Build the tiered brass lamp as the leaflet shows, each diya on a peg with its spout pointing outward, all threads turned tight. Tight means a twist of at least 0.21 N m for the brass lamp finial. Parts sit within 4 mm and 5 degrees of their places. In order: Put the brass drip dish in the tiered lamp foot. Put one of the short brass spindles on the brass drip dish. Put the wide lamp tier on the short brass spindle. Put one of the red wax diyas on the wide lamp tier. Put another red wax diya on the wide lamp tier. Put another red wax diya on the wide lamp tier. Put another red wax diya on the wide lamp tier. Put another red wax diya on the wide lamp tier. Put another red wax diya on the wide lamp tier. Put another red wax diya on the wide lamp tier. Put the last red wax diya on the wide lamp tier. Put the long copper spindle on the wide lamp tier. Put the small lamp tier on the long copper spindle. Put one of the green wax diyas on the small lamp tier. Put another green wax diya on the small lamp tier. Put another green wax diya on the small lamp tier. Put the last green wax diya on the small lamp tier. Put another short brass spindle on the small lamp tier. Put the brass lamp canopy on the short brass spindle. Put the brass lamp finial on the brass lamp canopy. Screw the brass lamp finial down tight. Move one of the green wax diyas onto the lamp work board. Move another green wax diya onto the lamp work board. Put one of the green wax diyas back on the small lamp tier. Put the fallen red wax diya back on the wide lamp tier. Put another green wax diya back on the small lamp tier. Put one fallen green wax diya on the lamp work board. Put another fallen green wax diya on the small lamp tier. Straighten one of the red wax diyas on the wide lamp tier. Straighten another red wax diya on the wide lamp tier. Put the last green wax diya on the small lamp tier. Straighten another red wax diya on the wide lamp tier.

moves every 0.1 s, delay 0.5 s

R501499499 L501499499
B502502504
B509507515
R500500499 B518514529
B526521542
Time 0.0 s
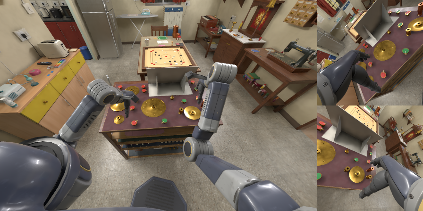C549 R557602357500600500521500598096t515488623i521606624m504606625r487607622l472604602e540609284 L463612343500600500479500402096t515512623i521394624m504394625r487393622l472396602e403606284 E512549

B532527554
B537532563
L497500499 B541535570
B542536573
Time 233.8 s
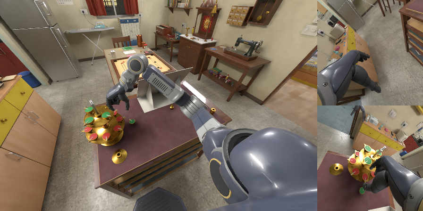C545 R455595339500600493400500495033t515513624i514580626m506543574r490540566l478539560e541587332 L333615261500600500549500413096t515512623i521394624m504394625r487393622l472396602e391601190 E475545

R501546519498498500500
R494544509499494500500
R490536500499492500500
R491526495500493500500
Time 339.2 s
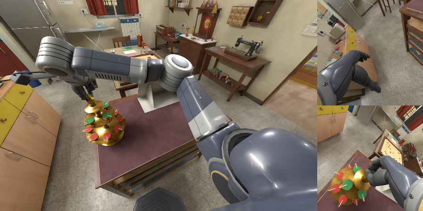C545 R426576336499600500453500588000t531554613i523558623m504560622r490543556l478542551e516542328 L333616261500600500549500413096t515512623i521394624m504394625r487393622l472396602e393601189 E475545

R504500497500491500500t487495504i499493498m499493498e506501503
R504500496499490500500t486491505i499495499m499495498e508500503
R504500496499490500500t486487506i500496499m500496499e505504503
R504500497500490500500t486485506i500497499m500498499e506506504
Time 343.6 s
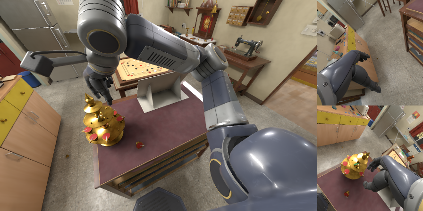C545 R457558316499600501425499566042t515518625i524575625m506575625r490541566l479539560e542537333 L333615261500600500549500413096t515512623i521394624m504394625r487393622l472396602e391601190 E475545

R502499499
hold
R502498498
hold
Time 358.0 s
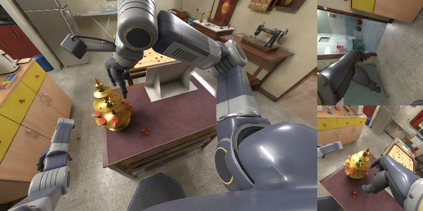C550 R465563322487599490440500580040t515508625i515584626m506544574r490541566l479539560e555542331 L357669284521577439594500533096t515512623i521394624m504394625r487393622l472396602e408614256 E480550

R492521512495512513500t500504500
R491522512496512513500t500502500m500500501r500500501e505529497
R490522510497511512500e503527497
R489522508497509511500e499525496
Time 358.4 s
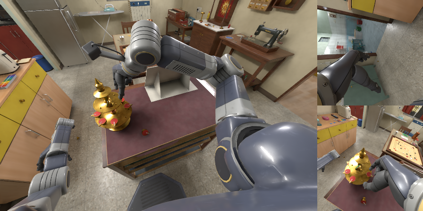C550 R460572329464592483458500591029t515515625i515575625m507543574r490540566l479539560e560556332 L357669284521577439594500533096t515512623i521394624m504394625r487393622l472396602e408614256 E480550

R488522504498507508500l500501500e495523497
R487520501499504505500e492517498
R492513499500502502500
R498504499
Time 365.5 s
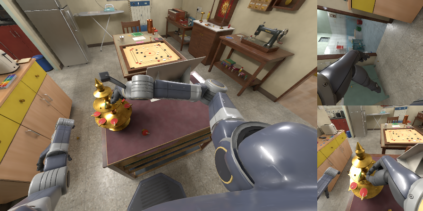C550 R448590333437577488482500598000t515541624i517552625m506544569r490541562l479540556e557576331 L357669284521577439594500533096t515512623i521394624m504394625r487393622l472396602e408614256 E480550

R507488493504491493500t500481500i498522501m500500505
R503493491506489491500t500481500i498520500r500500502l500500502
R501496490507488490500t500487500
R499498488507488490500r500500502l500500501e493482503
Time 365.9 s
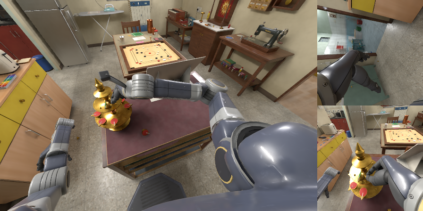C550 R448589333437577488481500598000t515540624i517552626m506544569r490541561l479540556e558576331 L357669284521577439594500533096t515512623i521394624m504394625r487393622l472396602e408614256 E480550

R499499487507487491500r500499501e494482502
R499500487508487491500r500499501
R499500488509488491500
R499500488509488491500t500501500
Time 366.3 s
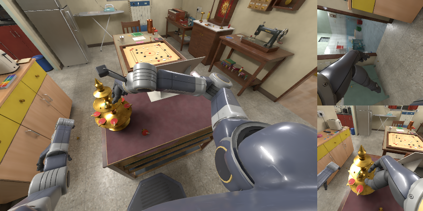C550 R451584330447584486469497595016t515525624i516570626m506544574r490541563l479539558e558569332 L357669284521577439594500533096t515512623i521394624m504394625r487393622l472396602e408614256 E480550

R499500488509488492500
R499500489510488493500
R499500490511488494500
R499499491511488494500
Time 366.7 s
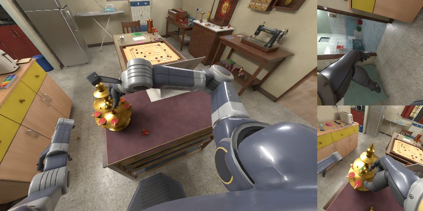C550 R451584326463592487451492587024t515520624i515574626m506544574r490541565l479539559e556562333 L357669284521577439594500533096t515512623i521394624m504394625r487393622l472396602e408614256 E480550

R499499492511488494500
R500500493511489495500e496489499
R500500494511489496500e499489499
R499500494511489496500
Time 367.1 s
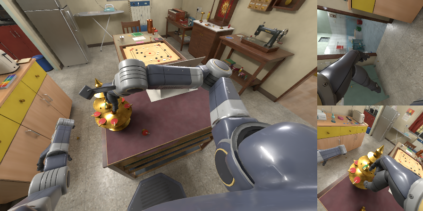C550 R451585321477597497433487573023t515520624i515574626m506544574r490540566l479539559e551556334 L357669284521577439594500533096t515512623i521394624m504394625r487393622l472396602e408614256 E480550

R499500495512489497500
R499500496512489497500
R500500498512489498500
R500500499512490499500
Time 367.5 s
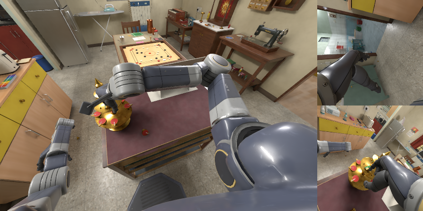C550 R451585319485598508422483560023t515521624i515574626m506544574r490540566l479539559e549552334 L357669284521577439594500533096t515512623i521394624m504394625r487393622l472396602e408614256 E480550

R500501499512490499500
R500501500512489500500
R500500501512490501500
R500501501512490501500e510499500
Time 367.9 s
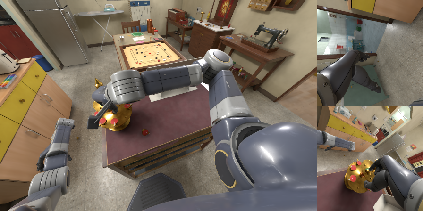C550 R450585317488596523412479542023t515521624i515574626m506544574r490540566l479539559e548549333 L357669284521577439594500533096t515512623i521394624m504394625r487393622l472396602e408614256 E480550

R500501502512490502500
R500501502511490502500
R500501502511490503500
R499501504511491504500
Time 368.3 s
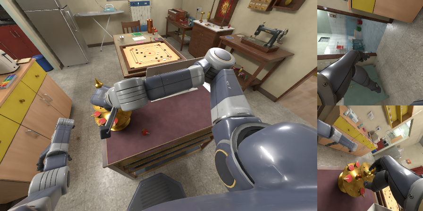C550 R449585318484591538406474523023t515521624i515574626m506544574r490540566l479539559e550548333 L357669284521577439594500533096t515512623i521394624m504394625r487393622l472396602e408614256 E480550

R499502505511491504500
R498504505510491504500
R498505505509493504500
R496507508507495503500
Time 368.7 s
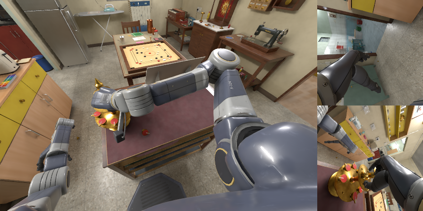C550 R448585320475583551405470503023t515521624i515574626m506544574r490540566l479539559e554548333 L357669284521577439594500533096t515512623i521394624m504394625r487393622l472396602e408614256 E480550

R495510510505496503500
R496508507502497502500
hold
hold
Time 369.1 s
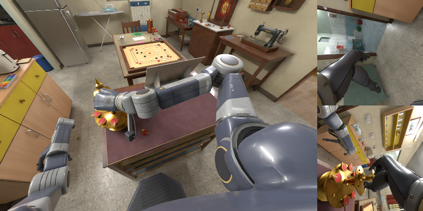C550 R447586322464572559407465485023t515521624i515574626m506544574r490540566l479539559e559553333 L357669284521577439594500533096t515512623i521394624m504394625r487393622l472396602e408614256 E480550

R501499499
hold
Re501507500
Re499524498
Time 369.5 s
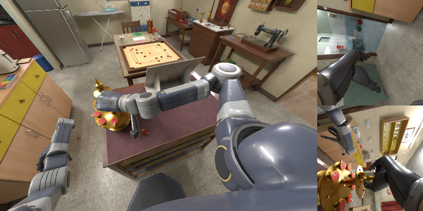C550 R444590326457566562410463476023t515521624i515574626m506544574r490540566l479539559e562560332 L357669284521577439594500533096t515512623i521394624m504394625r487393622l472396602e408614256 E480550

Re499537496
Re498540494
Re497540492
Re495540490
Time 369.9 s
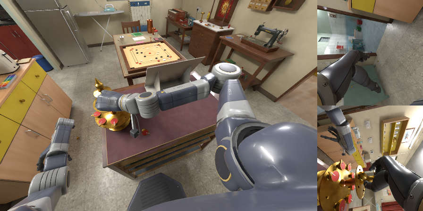C550 R444589326457566562410463476023t515521624i515574626m506544574r490540566l479539559e562561332 L357669284521577439594500533096t515512623i521394624m504394625r487393622l472396602e408614256 E480550

R500499499e493539488
Re491539486
Re490538484
Re490534484
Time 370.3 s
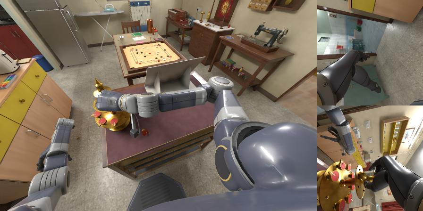C550 R444590326457566562410463476023t515521624i515574626m506544574r490540566l479539559e562573331 L357669284521577439594500533096t515512623i521394624m504394625r487393622l472396602e408614256 E480550

hold
hold
hold
R501501500
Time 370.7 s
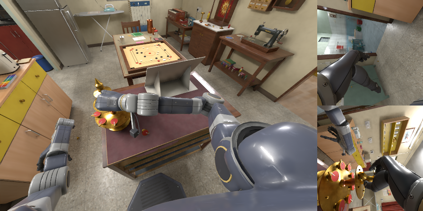C550 R444590326457566562410463476023t515521624i515574626m506544574r490540566l479539559e559590326 L357669284521577439594500533096t515512623i521394624m504394625r487393622l472396602e408614256 E480550

R499506503
R496512506
R495512507
R496510506
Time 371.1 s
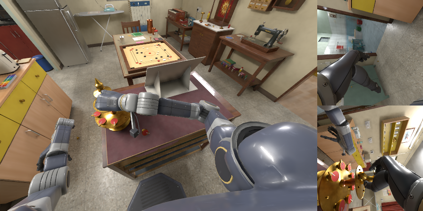C550 R444589326457566562410463476023t515521624i515574626m506544574r490540566l479539559e556599322 L357669284521577439594500533096t515512623i521394624m504394625r487393622l472396602e408614256 E480550

R496508505
R497506504501500501500
R499503502
hold
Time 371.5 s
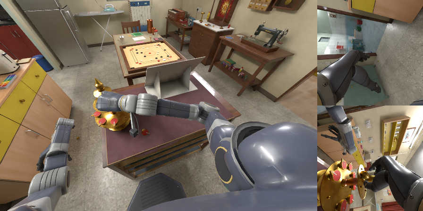C550 R443593328457566562410463476023t515521624i515574626m506544574r490540566l479539559e557600321 L357669284521577439594500533096t515512623i521394624m504394625r487393622l472396602e408614256 E480550

hold
Rt500503500i499496500
Rt500504500i499495500
Rt500504500
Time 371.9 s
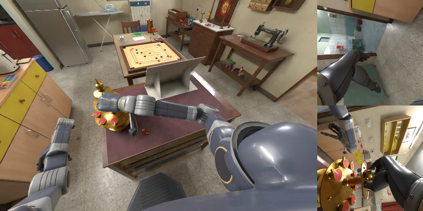C550 R441596331457565562410463476023t515521624i515574626m506544574r490540566l479539559e557602319 L357669284521577439594500533096t515512623i521394624m504394625r487393622l472396602e408614256 E480550

Rt500504500i500494500
Rt500503500i500494500
Rt500503500i500494500
Rt500504500
Rt500504499i501494498
Rt501509498i502488497m500500497r500500498l500501498
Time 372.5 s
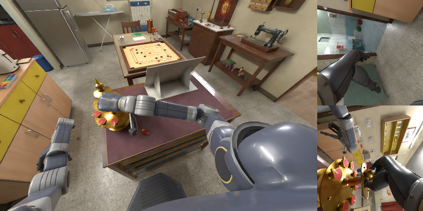C550 R441596331456565562410463476018t515524624i515570626m506544574r490540566l479539559e557602319 L357669284521577439594500533096t515512623i521394624m504394625r487393622l472396602e408614256 E480550

Rt501514496i502484495r500500497l501500497
Ri502485495m500500497l501501497
Rt501515496i502484495m500500497r500500497l501501497
Rm500500497r500500497
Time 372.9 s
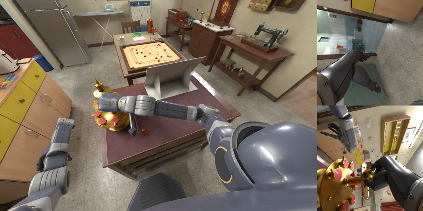C550 R441596331456565562410463476014t515526624i515566626m506544574r490540566l479539559e557602319 L357669284521577439594500533096t515512623i521394624m504394625r487393622l472396602e408614256 E480550

Rm500500497l500500498
Rm500500497r500500497l500500498
hold
R501498499m500500497r500501497l500501498
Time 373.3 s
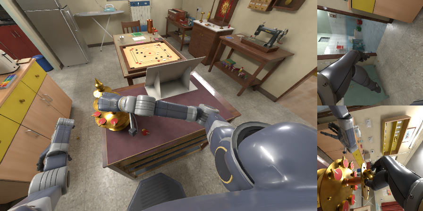C550 R441596331456565562410463476012t515527624i515564625m506544571r490540563l479540556e557602319 L357669284521577439594500533096t515512623i521394624m504394625r487393622l472396602e408614256 E480550

R501496499
R501495499m500500497l500501498
R501495499r499501499
hold
hold
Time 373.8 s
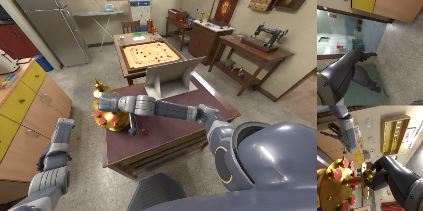C550 R441596331457565562410463476012t515527624i515564626m506544566r491541558l479540553e557602319 L357669284521577439594500533096t515512623i521394624m504394625r487393622l472396602e408614256 E480550

Rm500501499r500501499
hold
R502499498
R504496492
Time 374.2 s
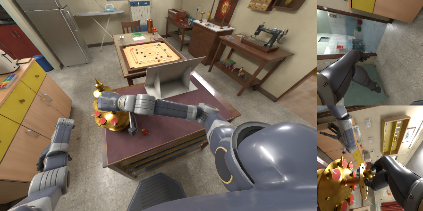C550 R441595331456565562410463476012t515527624i515564626m506544563r490542557l478541551e556601320 L357669284521577439594500533096t515512623i521394624m504394625r487393622l472396602e408614256 E480550

R508493486
R513492482
R518493483499501500500
R525497491497503499500
R532503501496506499500
R533509513494509499500
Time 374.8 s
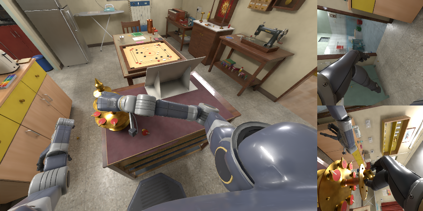C550 R442593328456565562410463476013t515527624i515564626m506545563r490543556l478541551e556602320 L357669284521577439594500533096t515512623i521394624m504394625r487393622l472396602e408614256 E480550

R532512521492511499500
R531514525491512499500
R530515526491513499500
R529516526491513500500
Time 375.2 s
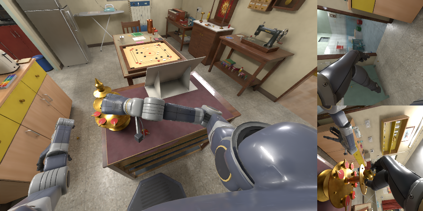C550 R451592324459567562409463480013t515527624i515564626m506545563r490543556l478541551e560603318 L357669284521577439594500533096t515512623i521394624m504394625r487393622l472396602e408614256 E480550

R529517525491512501500e518507481
R529518524491511501500
R529520524491511502500
R528522523491511503500
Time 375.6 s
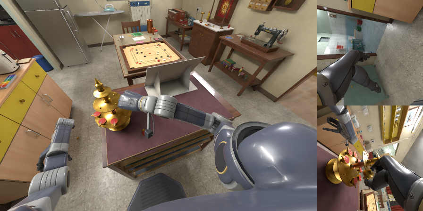C550 R466599334471576559407463503013t515527624i515564626m506545563r490543556l478541551e572609308 L357669284521577439594500533096t515512623i521394624m504394625r487393622l472396602e408614256 E480550

R528523523490511503500
R528524522491511503500
R528527522491511504500
R526532521491511505500
